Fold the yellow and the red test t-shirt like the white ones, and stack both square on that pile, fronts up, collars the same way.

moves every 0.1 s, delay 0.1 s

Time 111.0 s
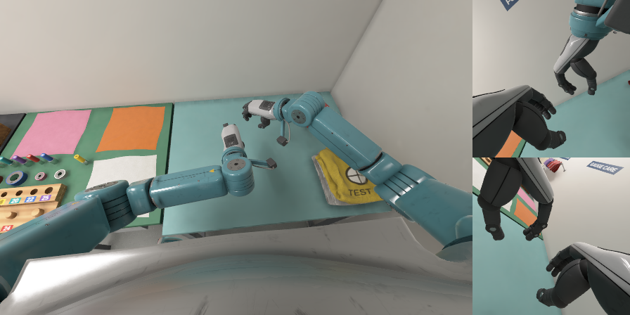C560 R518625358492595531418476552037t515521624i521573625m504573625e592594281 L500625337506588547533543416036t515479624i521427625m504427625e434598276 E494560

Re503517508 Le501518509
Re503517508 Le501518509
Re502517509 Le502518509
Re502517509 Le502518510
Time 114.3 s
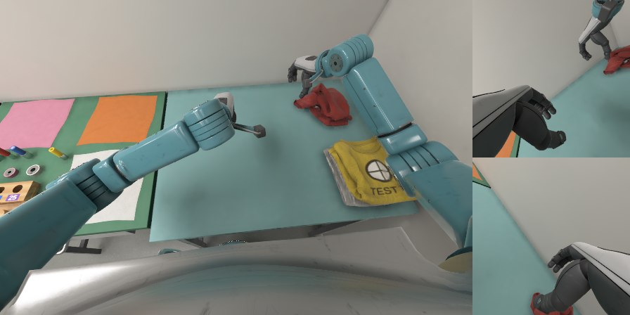C560 R554607380503599516468486594059t515510624i521584625m504584625e594584290 L497603337511596524508523403036t515479624i521427625m504427625e427588282 E494560

R528514520496510502500 L497500509497510504500
R526514517496509503500 L497500508497509504500
R524513515497507502500 L499500507498508503500
R519511512497505502500 L499500506499507502500e495492506
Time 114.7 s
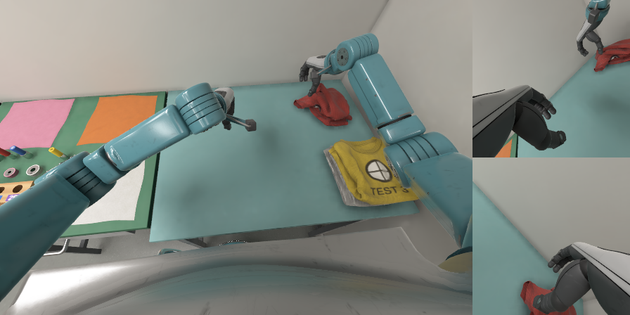C560 R567613389501600508484492598059t515510624i521584625m504584625e592581294 L496603341509598517492518402036t515479624i521427625m504427625e425585284 E494560

R513508509498504501500 L499500504499505502500
R506504505 L499500503
R503501501500501500500
hold
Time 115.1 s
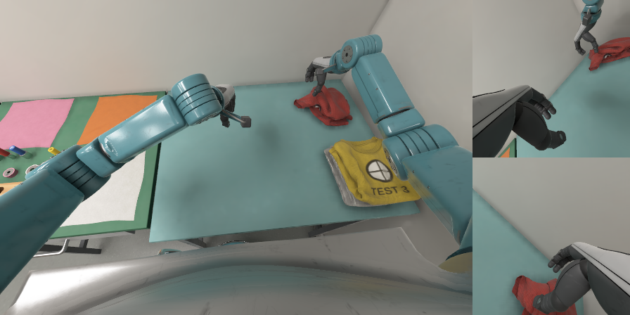C560 R573616392500600505490495599059t515510624i521584625m504584625e590579296 L495602343507599515485516402036t515479624i521427625m504427625e423582286 E494560

hold
hold
R498504500
R496509500498500500500
R493515500497500499500
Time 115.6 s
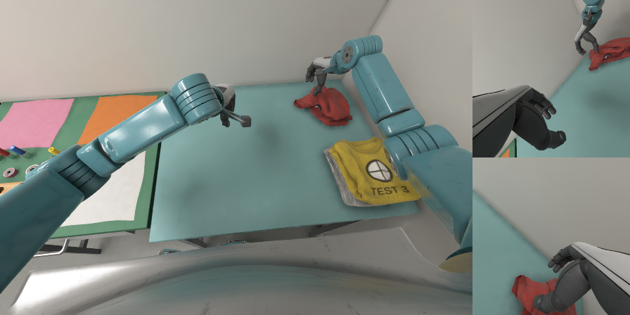C560 R573616392500600505490495599059t515510624i521584625m504584625e590579296 L496602343507599515485516402036t515479624i521427625m504427625e423582286 E494560

R492519500497500499500
R491523500
R493526500498500500500
R494526500
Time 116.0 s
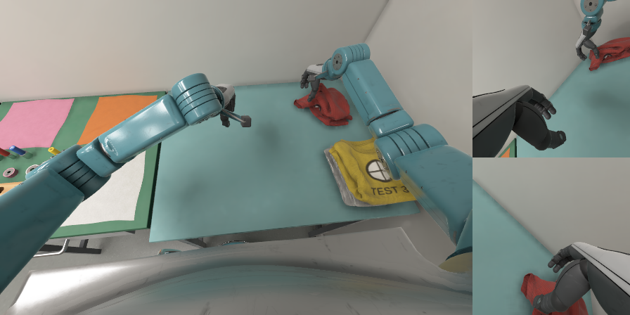C560 R570624392500600501490499600059t515510624i521584625m504584625e586580297 L496602343507599515485516402036t515479624i521427625m504427625e423582286 E494560

R495523499
R496518499
R498513500
R499506500
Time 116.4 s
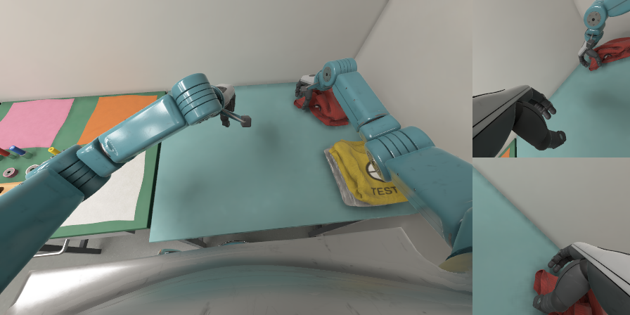C560 R567634392500600500490500600059t515510624i521584625m504584625e583582297 L496602343507599515485516402036t515479624i521427625m504427625e423582286 E494560

R500502500
hold
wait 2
R500501500
R500502500
